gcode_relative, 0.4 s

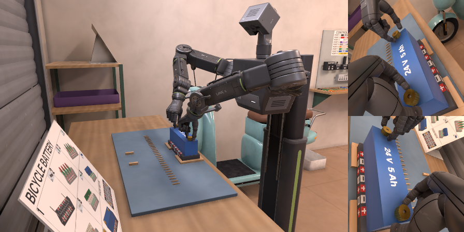R 435 -91 113, -1 -2 -100, 66 75 -2, 19, tips 12 18 104, 13 62 106, 6 36 60, -8 33 52, -18 33 48. L 438 91 113, 0 2 -100, -19 98 2, 18, tips 13 -18 104, 13 -61 105, 6 -37 60, -8 -34 53, -18 -34 47. Base. Camera 791 997 461, -29 -92 -26, -95 30 -1

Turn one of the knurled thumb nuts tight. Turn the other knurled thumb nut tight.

T1 G91 G1 X1.8 Y0.4 Z0.5 A-0.2 B0.3 C29.9 S18.9
T1 M100 (ring) 0.0 -0.1 2.1
T1 M100 (little) 0.7 -0.1 1.4
T2 G91 G1 X-0.7 Y0.4 Z-0.2 A-0.1 B0.1 C29.9 S18.2
T2 M100 (middle) 0.1 0.2 1.1
T2 M100 (ring) 0.0 0.3 2.3
T2 M100 (little) 0.9 1.0 2.6
